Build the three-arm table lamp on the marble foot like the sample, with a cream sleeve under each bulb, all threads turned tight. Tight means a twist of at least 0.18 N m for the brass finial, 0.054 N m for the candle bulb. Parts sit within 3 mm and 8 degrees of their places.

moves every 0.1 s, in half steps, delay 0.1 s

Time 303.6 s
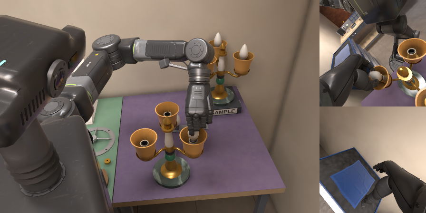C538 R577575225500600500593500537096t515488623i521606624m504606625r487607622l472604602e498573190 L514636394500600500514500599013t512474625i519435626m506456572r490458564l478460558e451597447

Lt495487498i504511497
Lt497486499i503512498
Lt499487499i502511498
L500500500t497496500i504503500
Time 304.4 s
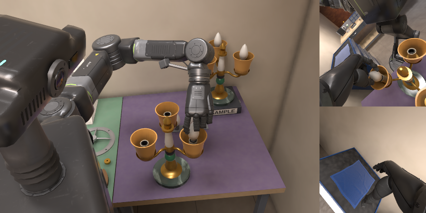C538 R577575225500600500593500537096t515488623i521606624m504606625r487607622l472604602e498573190 L514636394500600500514500599006t497469625i532440625m506456572r490458564l478460558e451597447

Lt513508500i488491500
Lt517507500i484493500
Lt513503500i488498500
Lt507497499i494504499
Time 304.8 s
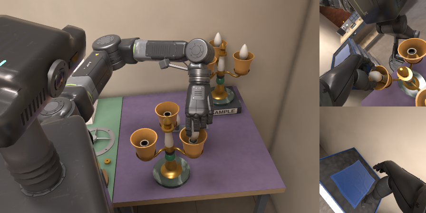C538 R577575225500600500593500537096t515488623i521606624m504606625r487607622l472604602e498573190 L514636394500600500514500599019t513477625i518430626m506456572r490458564l478460558e451597447

Lt502491499i499510499
Lt501489498i501511498
Lt498490498i501510498
Lt497491498i502510498
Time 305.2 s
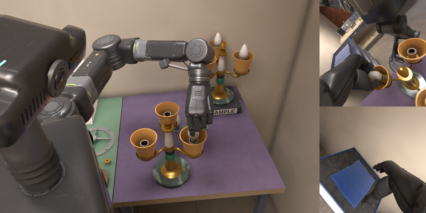C538 R577575225500600500593500537096t515488623i521606624m504606625r487607622l472604602e498573190 L514636394500600500514500599014t516474625i515434626m506456572r490458564l478460558e451597447

Lt496490498i504510498
Lt495489498i505510497
L500500502t495488498i506511497
Lt495487498i505512497
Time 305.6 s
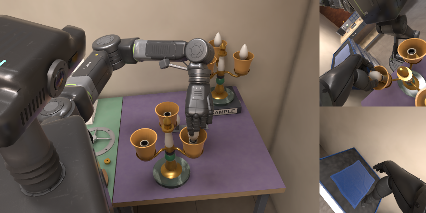C538 R577575225500600500593500537096t515488623i521606624m504606625r487607622l472604602e498573190 L514636394500600500514500599014t510474625i520435626m506456572r490458564l478460558e451597447

Lt497486499i504512498
Lt498486499i502512498
Lt501487499
Lt497498500i503501500
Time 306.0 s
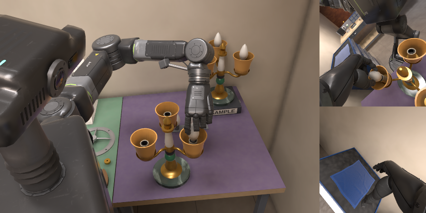C538 R577575225500600500593500537096t515488623i521606624m504606625r487607622l472604602e498573190 L514636394500600500514500599005t501469625i528441626m506456572r490458564l478460558e451597447

Lt496501500i505498500
Lt497502500i504497500
Lt502505500i499494500
Lt510508500i490492500
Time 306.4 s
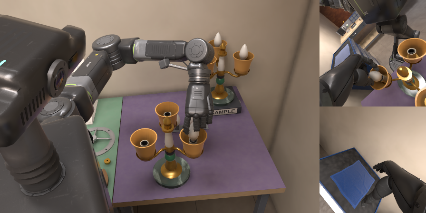C538 R577575225500600500593500537096t515488623i521606624m504606625r487607622l472604602e498573190 L514636394500600500514500599007t497469625i533439626m506456572r490458564l478460558e451597447

Lt516508500i484492500
Lt516506500i486495500
Lt510500499i492501499
Lt504493499i498507499
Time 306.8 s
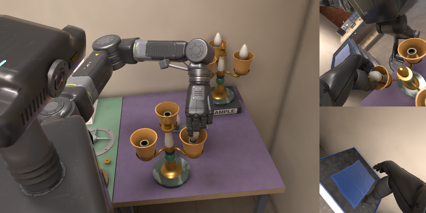C538 R577575225500600500593500537096t515488623i521606624m504606625r487607622l472604602e498573190 L514636394500600500514500599019t515478625i516430626m506456572r490458564l478460558e451597447

Lt501489498i501511498
Lt498490498i501510498
Li501509498
Lt497491498i503509498
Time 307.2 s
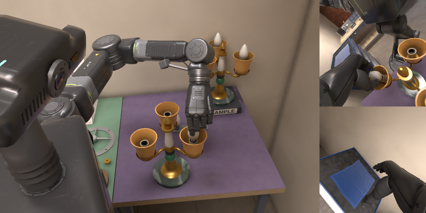C538 R577575225500600500593500537096t515488623i521606624m504606625r487607622l472604602e498573190 L514636394500600500514500599013t516474624i515435625m506456572r490458564l478460558e451597447

Lt495490498i504509498
Lt494489499i505510498
Lt494488499i505511498
Lt495488499i505512498
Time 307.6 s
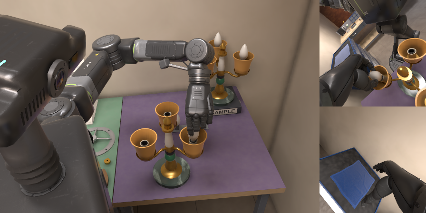C538 R577575225500600500593500537096t515488623i521606624m504606625r487607622l472604602e498573190 L514636394500600500514500599012t509472625i520436626m506456572r490458564l478460558e451597447

Lt497487498i504512497
Li502512497
Lt501491500i500509498
Lt499495500i501505499
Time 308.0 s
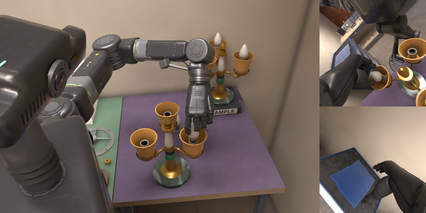C538 R577575225500600500593500537096t515488623i521606624m504606625r487607622l472604602e498573190 L514636394500600500514500599005t503468625i529440626m506456572r490458564l478460558e451597447

Lt495500500i503500500
Lt495502499i504498499
Lt499505500i500495500
Lt507508500i493492500
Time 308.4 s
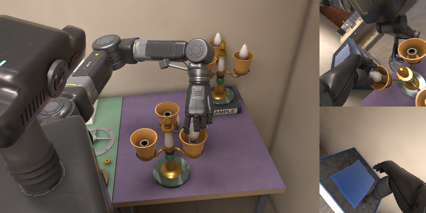C538 R577575225500600500593500537096t515488623i521606624m504606625r487607622l472604602e498573190 L514636394500600500514500599006t497469625i532440625m506456572r490458564l478460558e451597447

Lt514509500i487492500
Lt515507500i486494500
Lt498499500i501500500
Lt503500499i497498500m500500502r500501501l500501501
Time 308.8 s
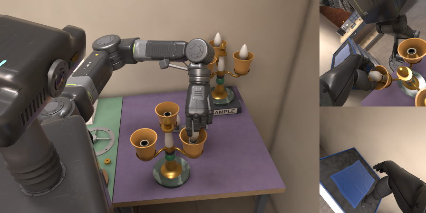C538 R577575225500600500593500537096t515488623i521606624m504606625r487607622l472604602e498573190 L514637394500600500514500599020t512478625i519430625m506456572r490458564l478460558e451597447

Lt504500499i496498500
Li494498500r500501501
L500500502t503493500i497502500r500501501l501500501
L500502504t501495500i499508500r500500501
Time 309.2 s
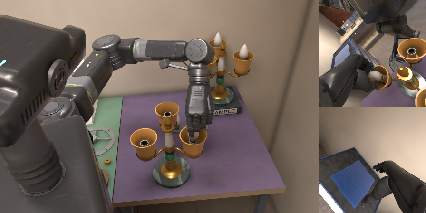C538 R577575225500600500593500537096t515488623i521606624m504606625r487607622l472604602e498573190 L514636394500600500514500599020t514477624i516429626m506456574r490460565l478461559e451597447

L498502504500502500500t501495500i500510500
Lt500501500i500506500
Lt500494499i500504499l500500499
Lt501489497i501508497m500500497r500500498l500500498
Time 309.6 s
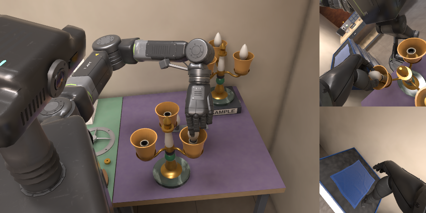C538 R577575225500600500593500537096t515488623i521606624m504606625r487607622l472604602e498573190 L514637394500600500515500599015t515474625i515434626m506456574r490460566l479461560e451597447

L500502504t502484496i502512496r500500497l500500497
Lt501485496m500500497r500500497l501500497
Li502514496m500500497r500500497
Lm500500497r500500497l501499498
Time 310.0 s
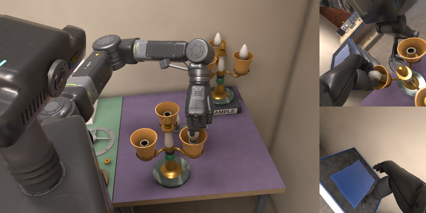C538 R577575225500600500593500537096t515488623i521606624m504606625r487607622l472604602e498573190 L514637395500600500515500599012t515472624i515434626m507456571r490460563l479461557e451597447

Lm500500497r500500497l500500498
hold
Lm500500497r500499497l500500498
hold
hold
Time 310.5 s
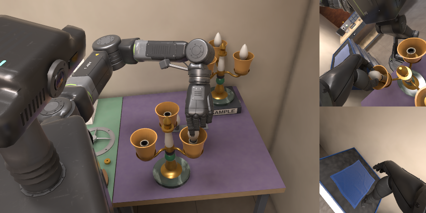C538 R577575225500600500593500537096t515488623i521606624m504606625r487607622l472604602e498573190 L514637394500600500515500599012t515472624i515434625m507456566r490459559l479460554e451597447

L500500502500510500500m500500497r499499498l500499498
L500500502500518500500
L500500502500524500500e521496494
L498500502500526500500t499486496m500499499r500498499l500499499
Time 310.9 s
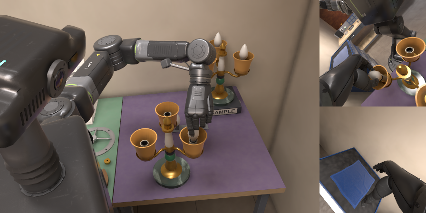C538 R577575225500600500593500537096t515488623i521606624m504606625r487607622l472604602e498573190 L514637394500600500523500597012t516472624i515434625m507456563r490458556l478459552e454597447

L498500502500526500500
L498502502500526500500
L500502502500526500500
L498500502500524500500
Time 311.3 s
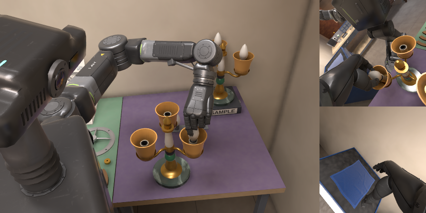C538 R577575225500600500593500537096t515488623i521606624m504606625r487607622l472604602e498573190 L514637395500600500540500592013t517472624i515434625m507455562r490457556l478458551e458597445

Lt496486496
L500500502500506500500
hold
hold
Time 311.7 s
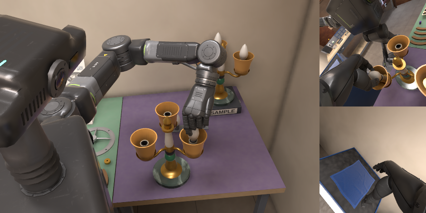C538 R577575225500600500593500537096t515488623i521606624m504606625r487607622l472604602e498573190 L514637395500600500547500588013t517472624i515434625m507455562r490457556l478458551e460597445

hold
L500502502t497493498i501507498
Lt501500500i500500501
Lt500501500i500499500
L500502502t500502500i500499500
Lt499502500i500498499
L500498502t499503500i500498500
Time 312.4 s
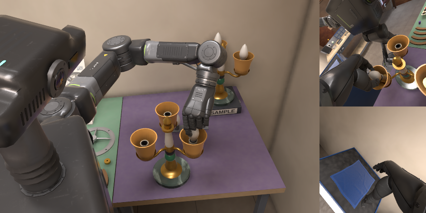C538 R577575225500600500593500537096t515488623i521606624m504606625r487607622l472604602e498573190 L514637395500600500548500588016t518474624i515431626m507455562r490457556l478458551e460597445

L500476502t498508500i500492500m500501504r500502504l500501503
L500450504t498509500i500491500m500502507r500501503e500472498
L500428518500492500500m500502507r500502507l501502506
L500420538500482500500m499500506r500500504l501501503
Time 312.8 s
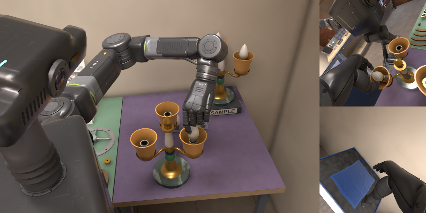C538 R577575225500600500593500537096t515488623i521606624m504606625r487607622l472604602e498573190 L514629396500600500546500589028t516483624i515423625m507457569r490458560l478460554e460593444

L501434564500472500500m499500505r500500504l500500503
L501462583500464500500r500500502l500500502
L502500591500460500500m500500502r500500502
L503532587500458500500i500501500
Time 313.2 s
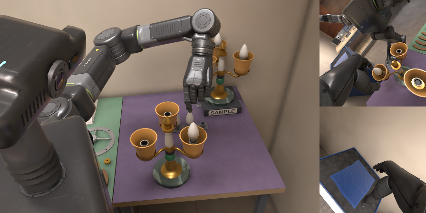C538 R577575225500600500593500537096t515488623i521606624m504606625r487607622l472604602e498573190 L515620410500600500525500597030t515484624i515422625m506457574r490459564l478460558e452591447

L503556583500460500500r500501501l501500501e455516511
L503566581500458500500r500501501
L502568579500460500500
L501570581500458500500r500500501l500501501
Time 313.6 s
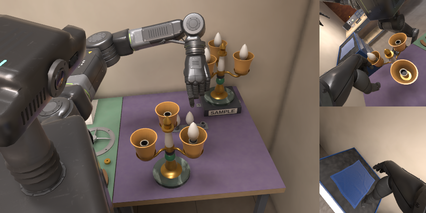C538 R577575225500600500593500537096t515488623i521606624m504606625r487607622l472604602e498573190 L515633426500600499496501600030t515484624i515422625m506457574r490459565l479460559e443596449

L503570581502458500500r500500501
L503570581502460500500
L504568579500460498500
L504570579500460498500
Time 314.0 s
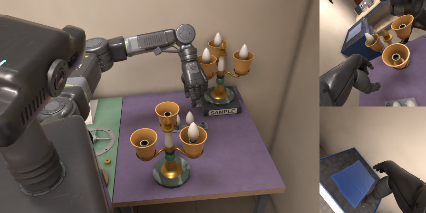C538 R577575225500600500593499537096t515488623i521606624m504606625r487607622l472604602e498573190 L516647443500600499468500595030t515484624i515422625m506457574r490460566l479461560e438600449

L504568579502458500500
L504568577502460500500
L504570575502462500500e500514498
L503570567500466498500e504514498
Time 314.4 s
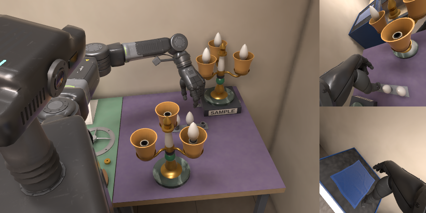C538 R577575226500600500593499537096t515488623i521606624m504606625r487607622l472604602e498573190 L517662458499600500443500582030t515484624i515422625m506457574r490460566l479461560e438604449

L501560544500476498500
L500548522
L502524504502496500500
hold
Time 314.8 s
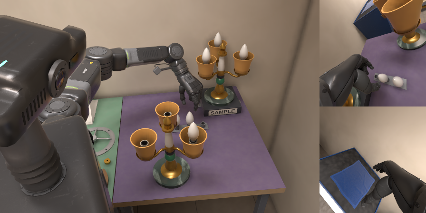C538 R577575226500600500593500537096t515488623i521606624m504606625r487607622l472604602e498573190 L517672464500600500434500575030t515484624i515422625m506457574r490460566l479461560e439607449

hold
hold
hold
L498512500
L498526498
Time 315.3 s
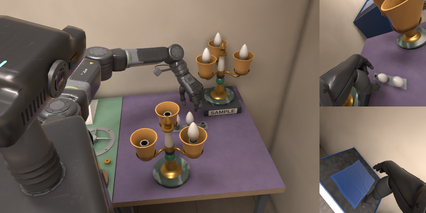C538 R577575225500600500593500537096t515488623i521606624m504606625r487607622l472604602e498573190 L517672464500600500434500575030t515484624i515422625m506457574r490460566l479461560e439607449

L498542498
L500546498
L498546498
L500538500
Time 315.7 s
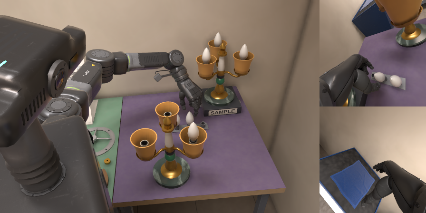C538 R577575226500600500593500537096t515488623i521606624m504606625r487607622l472604602e498573190 L517680464500600500434500575030t515484624i515422625m506457574r490460566l479461560e440611448

L500528500
L500518500
hold
hold
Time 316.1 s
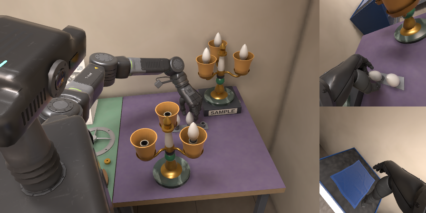C538 R577575226500600500593500537096t515488623i521606624m504606625r487607622l472604602e498573190 L517685464500600500434500575030t515484624i515422625m506457574r490460566l479461560e441613448

hold
Lt499494500i500506500
Lt499489500i500512500
L500500500t500488500i501512500
Lt500496500i500503500
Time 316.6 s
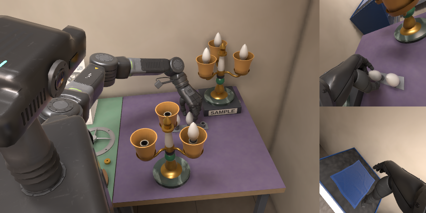C538 R577575226500600500593500537096t515488623i521606624m504606625r487607622l472604602e498573190 L517685464500600500434500575018t515477625i515430626m506457574r490460566l479461560e441613448

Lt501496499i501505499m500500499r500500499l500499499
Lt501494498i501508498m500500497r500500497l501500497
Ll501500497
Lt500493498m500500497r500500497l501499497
